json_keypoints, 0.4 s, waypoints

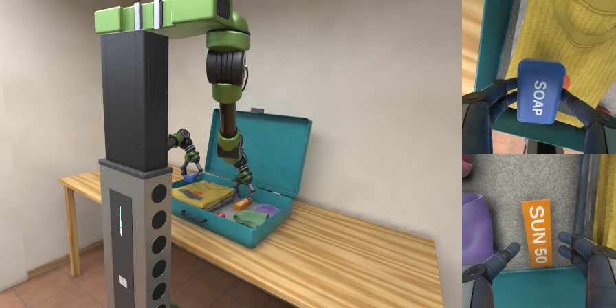R 558 -48 71, 0 0 -100, 1 100 0, 56, tips 0 -37 146, 12 36 147, -12 36 147. L 422 226 157, 0 0 -100, 25 -97 0, 54, tips 0 36 145, 12 -36 146, -12 -36 146. Base. Camera -656 -746 636, 81 54 -23, 56 -83 6
{"right": {"points": [558.8, -48.9, 191.5, 558.3, -86.2, 71.3, 558.7, -10.4, 71.7], "thumb": [0.0, -37.0, 145.5], "index": [11.5, 35.9, 146.9], "middle": [-11.5, 35.9, 146.5]}, "left": {"points": [421.9, 226.2, 277.1, 431.1, 189.9, 157.2, 412.5, 261.7, 157.0], "thumb": [0.0, 35.6, 144.8], "index": [11.5, -35.6, 146.3], "middle": [-11.5, -35.7, 146.3]}, "base": [0.0, 0.0, 0.000]}

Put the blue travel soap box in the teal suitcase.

{"right": {"points": [548.1, -72.7, 242.5, 553.5, -109.8, 122.3, 541.7, -34.8, 122.6], "index": [11.5, 35.8, 147.0], "middle": [-11.5, 36.0, 146.5]}, "left": {"points": [424.2, 194.3, 278.9, 430.3, 165.1, 159.0, 417.3, 222.8, 158.8], "thumb": [0.0, 16.0, 140.0], "index": [11.5, -18.7, 143.3], "middle": [-11.5, -17.8, 142.4]}, "base": [0.1, 0.0, 0.000]}
